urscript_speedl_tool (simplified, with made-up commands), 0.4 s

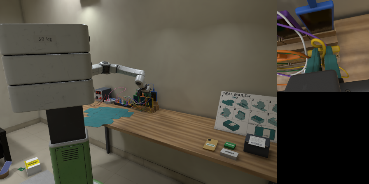R 90 458 1660, 39 76 53, 80 0 -59, 12. Base. Camera 626, -1 25 97, 100 3 0

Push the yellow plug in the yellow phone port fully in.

speedl(in_tool([0.001, 0.001, 0.000, 0.00, 0.00, 0.00]), a=5)
rq_move(186)
set_base([0.000, 0.000, 0.000])
